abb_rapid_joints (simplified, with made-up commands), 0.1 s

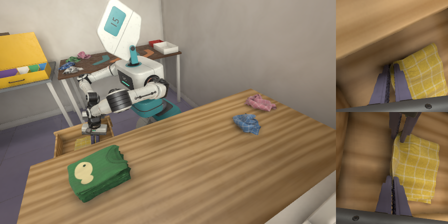R joints 75 33 -89 119 -123 74 11, 432 -25 708, 32 26 -91, 93 -25 25, 3. L joints 110 24 -126 110 -97 53 149, 464 84 704, 25 -7 -97, 85 -46 26, 10. Torso joints 194. Base. Camera 507 932 1450, -47 -66 -59, -78 62 -6
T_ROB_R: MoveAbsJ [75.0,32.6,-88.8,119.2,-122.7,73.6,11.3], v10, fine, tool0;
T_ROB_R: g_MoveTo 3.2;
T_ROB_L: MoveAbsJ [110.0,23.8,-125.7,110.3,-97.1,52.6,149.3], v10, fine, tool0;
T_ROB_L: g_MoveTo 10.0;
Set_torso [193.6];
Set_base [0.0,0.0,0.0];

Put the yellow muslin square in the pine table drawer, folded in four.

T_ROB_R: MoveAbsJ [74.9,32.8,-88.7,119.6,-122.2,73.8,11.4], v30, fine, tool0;
T_ROB_R: g_MoveTo 18.2;
T_ROB_L: MoveAbsJ [110.3,24.2,-125.8,111.1,-97.4,52.7,149.7], v40, fine, tool0;
T_ROB_L: g_MoveTo 25.0;
